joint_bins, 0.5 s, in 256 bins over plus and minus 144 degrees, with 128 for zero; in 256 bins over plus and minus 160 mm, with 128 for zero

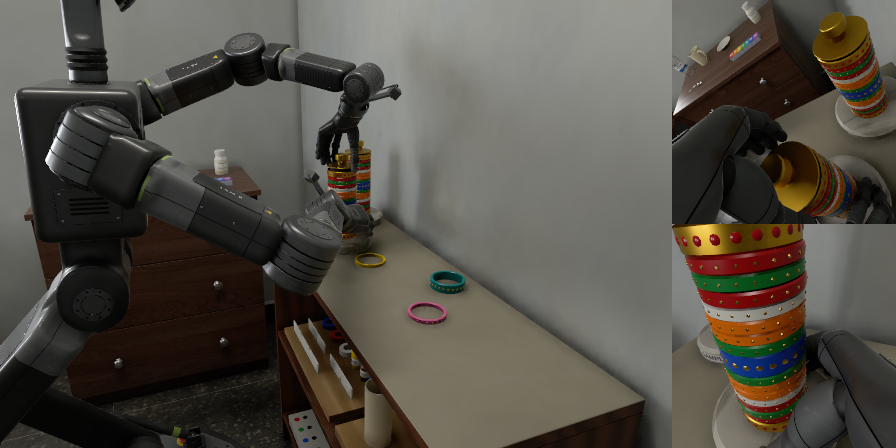R joints 62 22 -82 91 -152 30 -91, 525 105 46, -1 70 -71, 97 17 15, 96, tips 17 -11 122, 21 105 124, 4 105 125, -13 106 122, -28 102 104. L joints 115 5 -117 64 104 -112 152, 532 118 215, 0 0 -100, 22 -97 0, 79, tips 15 0 125, 21 -94 126, 4 -94 125, -12 -94 122, -28 -95 107. Torso joints 269. Base. Camera 119 -982 475, 32 89 -34, 94 -34 -1

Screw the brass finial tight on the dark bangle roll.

128 128 128 128 128 128 128 228 128 128 128 128 128 128 128 128 128 128 128 128 128 128 128 128 128 128 128 128 128 128 174 128 124 128 128 133 128 128 134 128 128 134 128 128 134 129 128 128 128 128
